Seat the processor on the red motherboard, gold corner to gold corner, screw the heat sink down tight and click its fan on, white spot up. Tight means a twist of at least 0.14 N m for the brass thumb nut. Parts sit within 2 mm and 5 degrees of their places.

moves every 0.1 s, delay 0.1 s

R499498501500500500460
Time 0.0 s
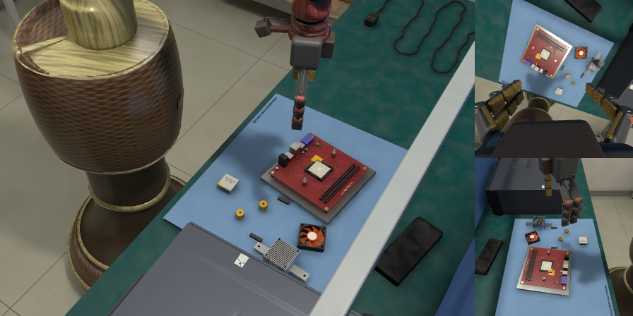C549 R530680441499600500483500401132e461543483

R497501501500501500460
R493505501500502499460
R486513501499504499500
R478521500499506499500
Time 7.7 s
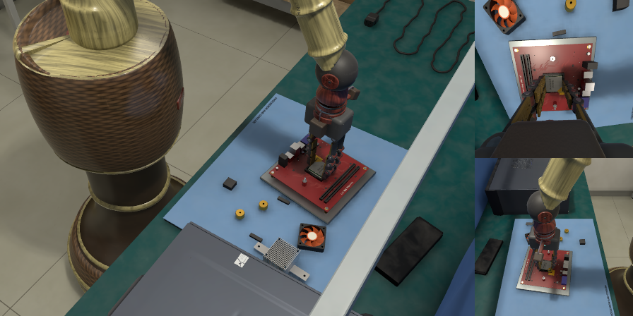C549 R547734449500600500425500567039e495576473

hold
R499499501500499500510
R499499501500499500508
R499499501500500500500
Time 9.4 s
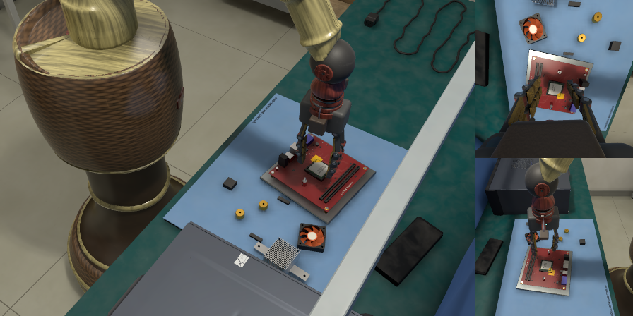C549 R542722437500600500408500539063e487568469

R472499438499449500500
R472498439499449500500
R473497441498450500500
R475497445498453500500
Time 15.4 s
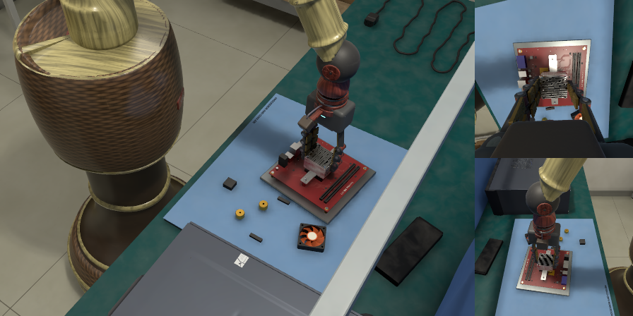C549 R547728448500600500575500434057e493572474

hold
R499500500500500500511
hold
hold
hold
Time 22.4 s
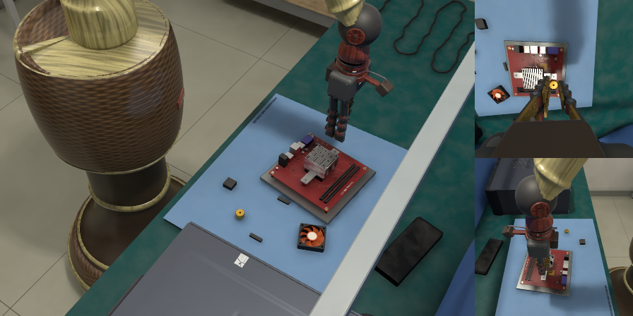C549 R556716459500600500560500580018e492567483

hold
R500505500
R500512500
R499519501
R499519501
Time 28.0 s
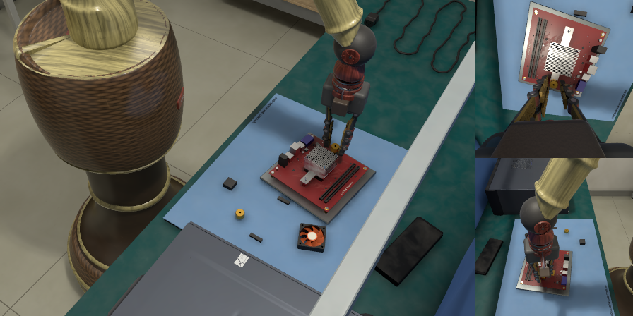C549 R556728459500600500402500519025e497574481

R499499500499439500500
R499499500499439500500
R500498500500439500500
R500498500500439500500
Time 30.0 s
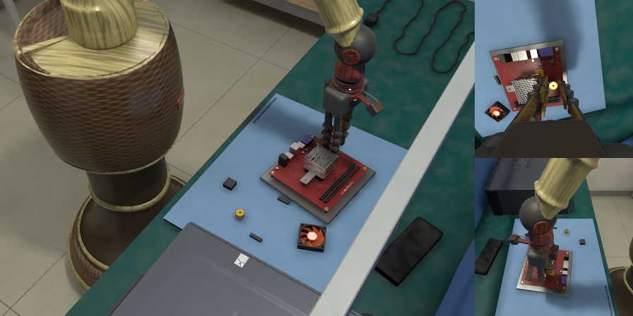C549 R557728459500600500565500576025e497574481

R499500501500517500500
R499499501501545500500
R500498501501559499500
R500498501500562499500
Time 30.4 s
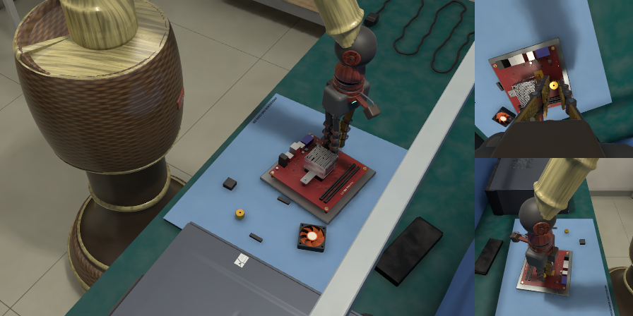C549 R556728459499600500588500548019e497575481

R500498501500563500495
R500498501501562500500
R500498501501562499500
R500498500500562499500
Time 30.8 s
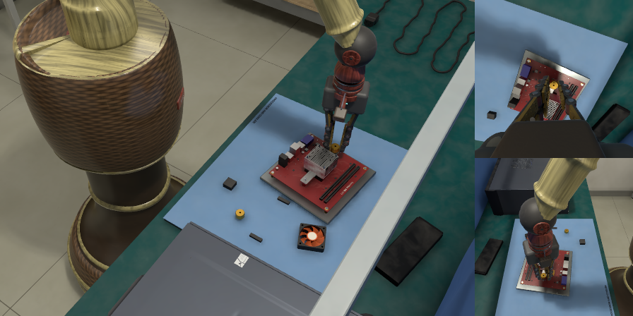C549 R556729459500600500593500464019e497575481

R500498500500563500500
R500498500501562499500
R500498500501562499500
R500498500501561499500
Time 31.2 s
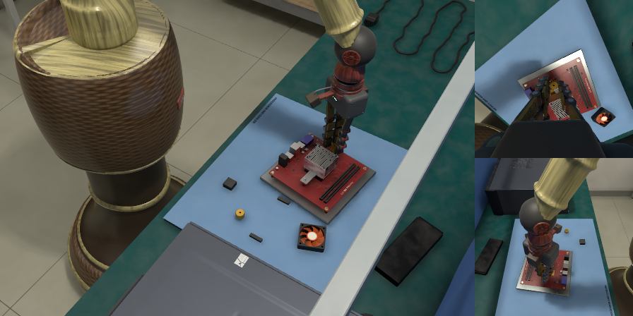C549 R556729459500600500532500405019e497575481

R500498500500561500500
R500498500500561500500
R499498500500562499500
R499498500500562499500
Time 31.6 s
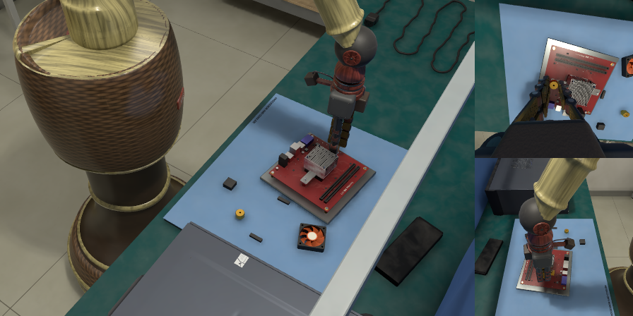C549 R556729459499600500449499414019e497575481

R499498500501562499500
R499498500501561499500
R499498501500561499500
R499498501500561499500
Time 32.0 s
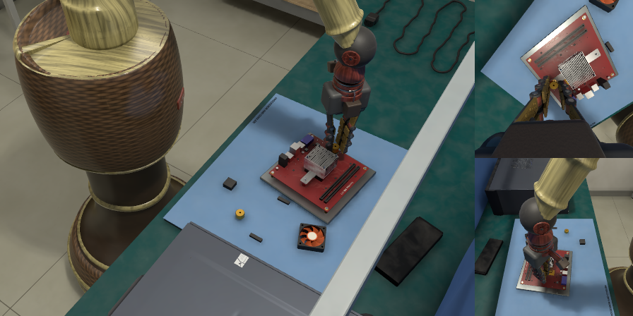C549 R556729459500600500401500484019e497575481

R499498501500562499500
R499498501501562499500
R499498501501561500500
R499498501500557500510
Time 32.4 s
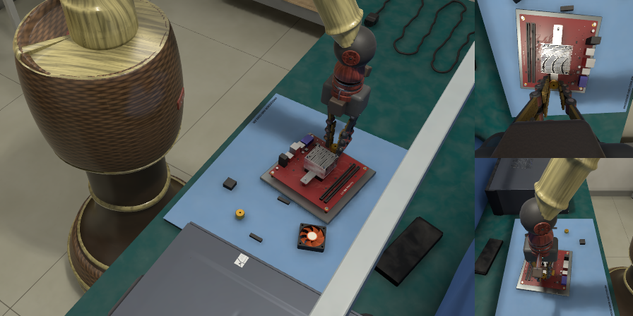C549 R556729459500600500432500573019e497575481

R499498501500537500506
R499498501500515499500
hold
R499498500500500500500
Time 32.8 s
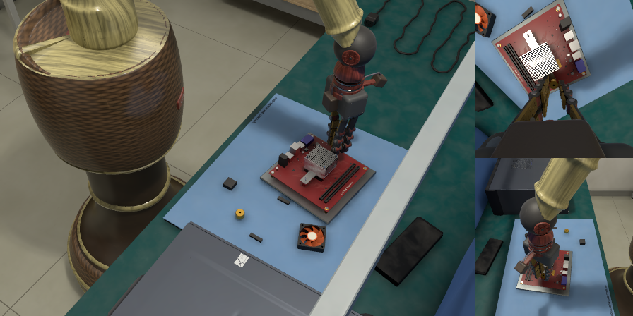C549 R556728459500600500459500591025e497575481

R499499500
hold
hold
hold
R499497500500476500500
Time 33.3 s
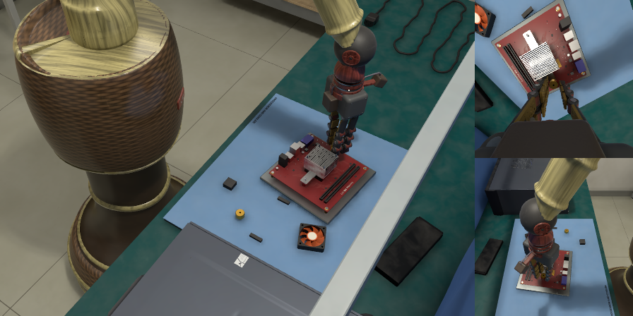C549 R556729459500600500459500591025e497575481

R499496500500452500500
R499496500500440500500
R499497500500440500500
R499498500499440500500
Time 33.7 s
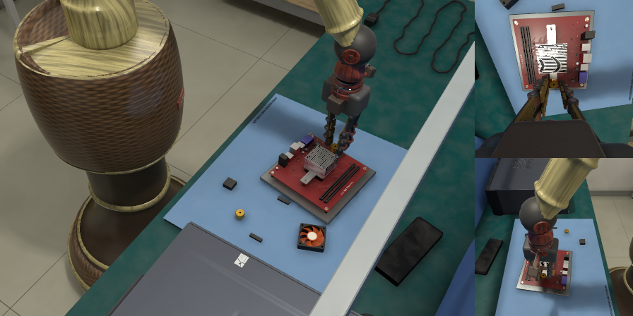C549 R556728459500600500419500558025e497574481

R499499500499439500500
R499499500500439500500
R499499500500439500500
R499498500500439500500
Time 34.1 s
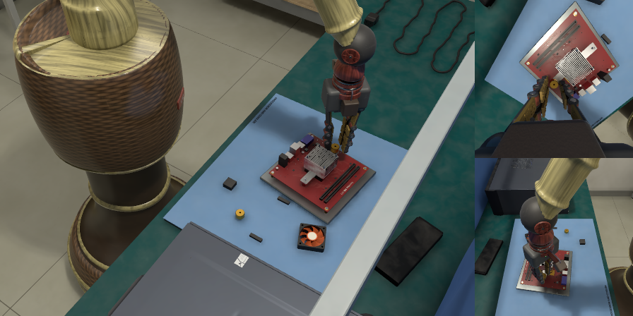C549 R556728459500600500406500466025e496574481

R499498500499439500500
R499498500499440500500
R499499500499440500500
R499499500500439501500
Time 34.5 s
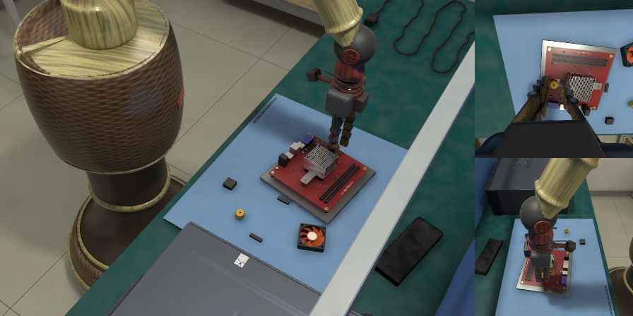C549 R556728459500600500455500411025e496574481

R500499500500439501500
R500498500500439500500
R500498501499439499500
R500498502499439500500
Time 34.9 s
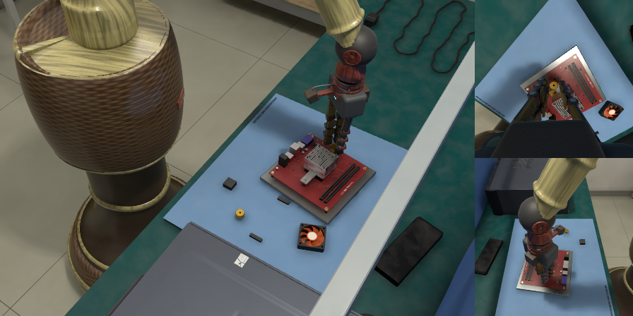C549 R557728459500600501538501408025e497575481

R500498504499439500500
R499498504500440500500
R498498504500440500500
R497499502500439500500
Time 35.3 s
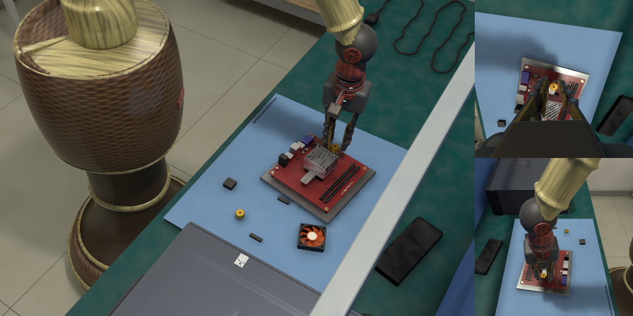C549 R557728460500600500595500469025e497574482

R497499499500439500500
R498499496500439500500
R500498495499443500491
R500499497499460500500
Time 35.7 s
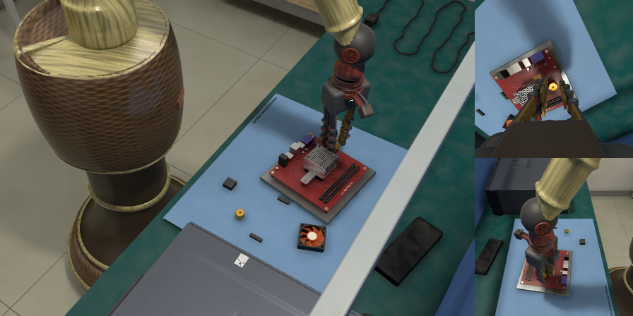C549 R556728460500600500580500560025e497575481

R500500499500484500500
R499500501500517500500
R499499500500545499500
R499498500500559499500
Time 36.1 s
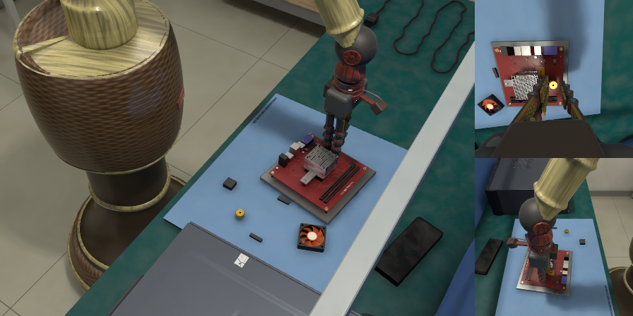C549 R557728460500600500570500572022e497575481

R499498501501562500500
R499498501501561500500
R499498501501561500496
R499498501500561500500
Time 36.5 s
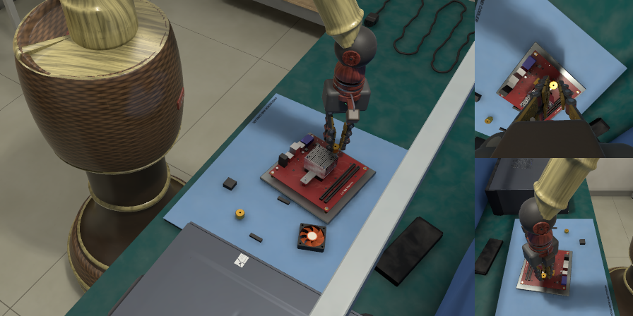C549 R557729459500600500599500485019e497575481

R499498501500562500500
R499498501501562500500
R499498501501561499500
R499498501501561499500
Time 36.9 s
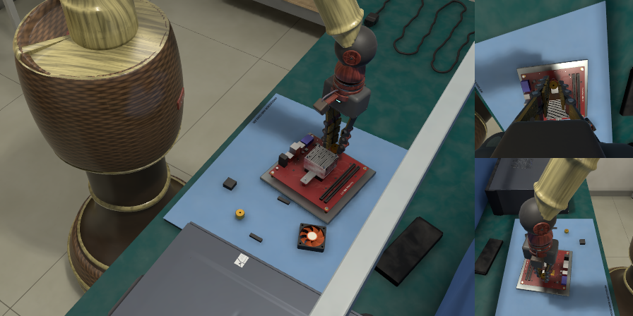C549 R557729459500600500561500420019e497575481

R499498501500562500500
R499498501501562500500
R500498501501561500500
R500498501501561499500
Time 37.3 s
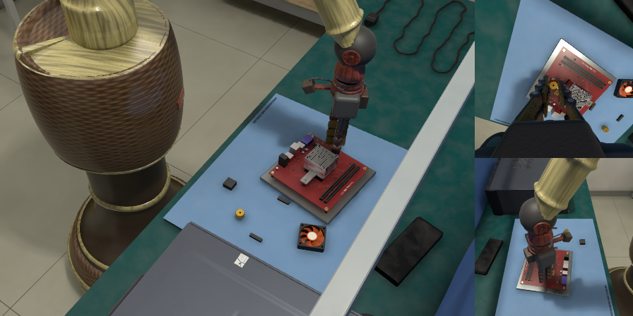C549 R556729459500600500478500402019e497575481

R500498501500561499500
R500498501500562499500
R500498501500562499500
R500498501501561499500
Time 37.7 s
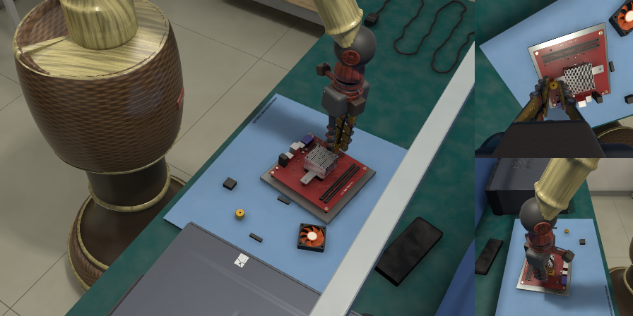C549 R556729459500600500412499453019e497575481

R500498501501561499500
R500498501501561499500
R500498501500562499500
R500498501500562499500
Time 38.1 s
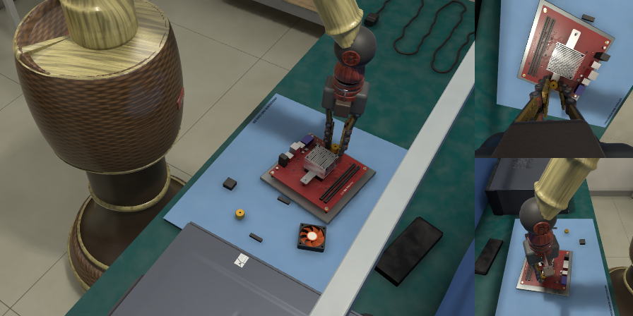C549 R556729459500600500407500537019e497575481

R500498501500558499510
R500498501500537500506
R500498501500515500500
hold
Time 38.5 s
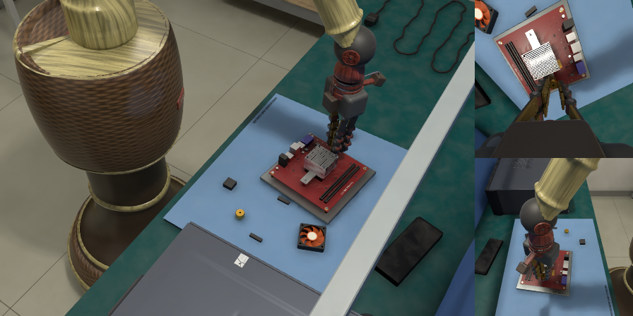C549 R556729459499600500458500591020e497575481

hold
Re507498496
hold
hold
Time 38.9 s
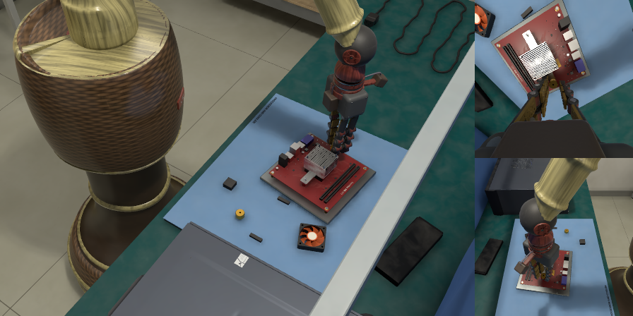C549 R556728460500600500460500591025e497574481

hold
R498497500500476500500
R498496500500452500500
R499496500500440500500
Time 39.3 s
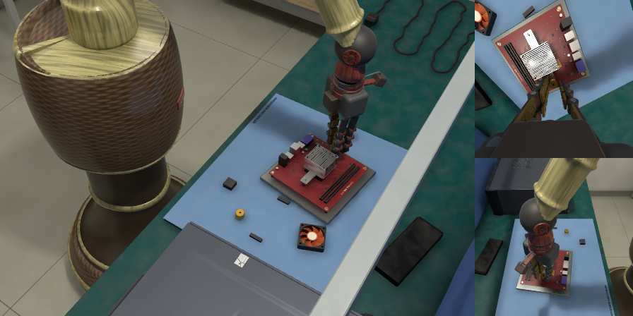C549 R556728460500600500450500586025e497574481

R499498500500440500500
R500498499500439500500
R499499499500439500500
R499498500499439500500
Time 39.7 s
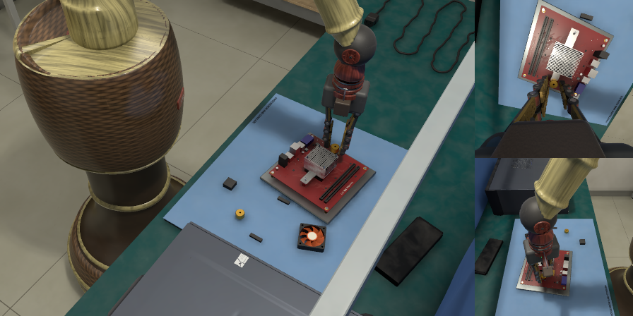C549 R556728459500600500402500519025e497574481

R499499500499439500500
R500498501500439500500
R499498500500440500500
R499498500500440500500
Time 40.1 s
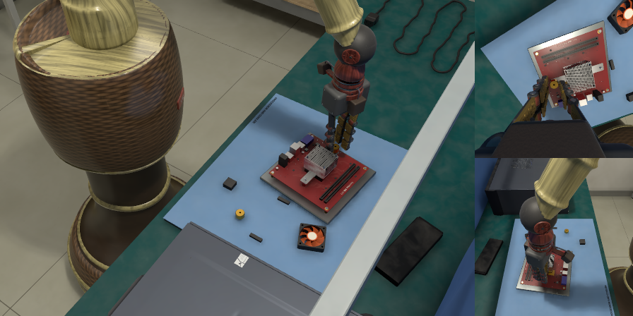C549 R557728459500600500422500438025e497574481

R499499500499439500500
R500499500499439500500
R499498500499439500500
R499498500500439500500
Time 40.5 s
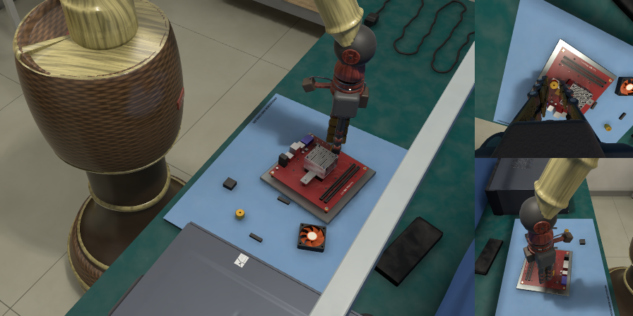C549 R557728459500600500496500400025e497574481

R499498501500439500500
R500499502500439500500
R500499504499439500500
R499499505499440500500
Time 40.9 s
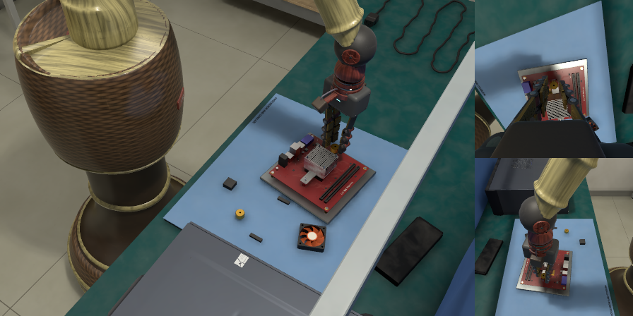C549 R557728460500600501580500440025e497574481

R498498504499440500500
R497498501500439500500
R497498499500439500500
R499498496500439500500
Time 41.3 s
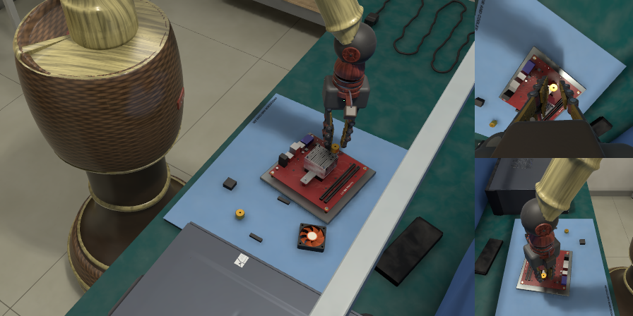C549 R556728461500600500599500511025e497574482

R501498495499443500491
R501499497499460500500
R499500500500484500500
R498500501500517500500
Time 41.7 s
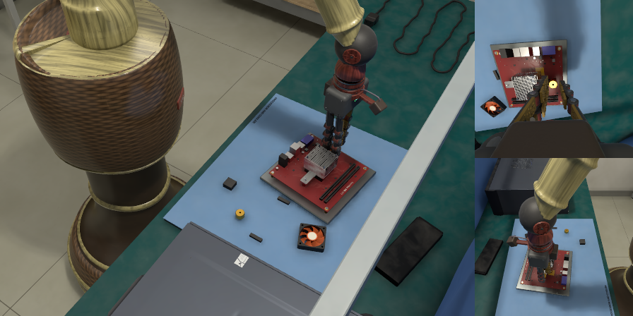C549 R557728460500600500563500578023e497574481

R499499501500545499500
R500499501501559499500
R500499501501562499500
R500499501501563500495
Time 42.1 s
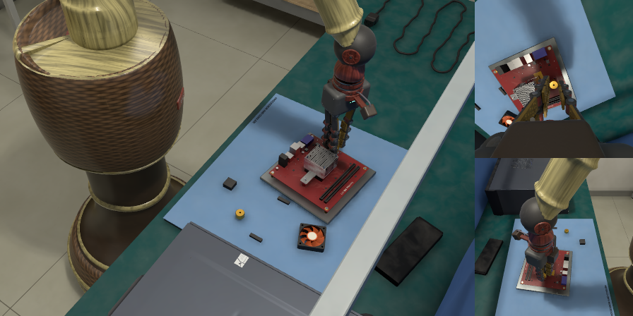C549 R556728459500600500592500539019e497574481

R500499501501563500500
R500499501501563500500
R500499501500563499500
R500499501500563499500
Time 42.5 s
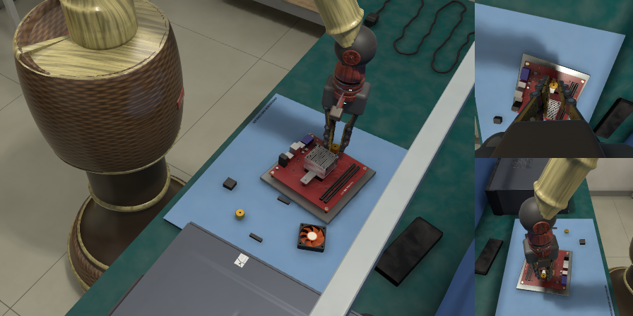C549 R556728459500600500589500454019e497575481

R500499501501562499500
R500499501501562499500
R500499501501563500500
R500499501501563500500
